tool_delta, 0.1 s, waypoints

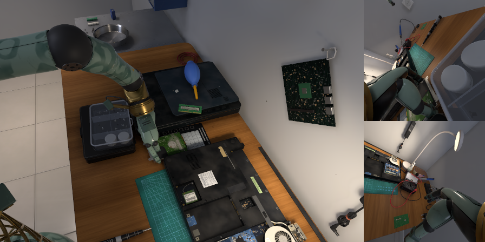R -122 386 17, 0 100 0, 91 0 -42, 81, tips 13 -10 103, 18 89 104, 3 90 105. L -56 578 395, 15 99 6, -39 0 92, 43, tips 9 -3 105, 11 -78 105, 5 -38 53. Camera 590, 3 76 65, 100 -4 0

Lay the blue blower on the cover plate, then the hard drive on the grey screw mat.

R500500500500500500500 L499500499500500500486t500494500i501507501m500500500
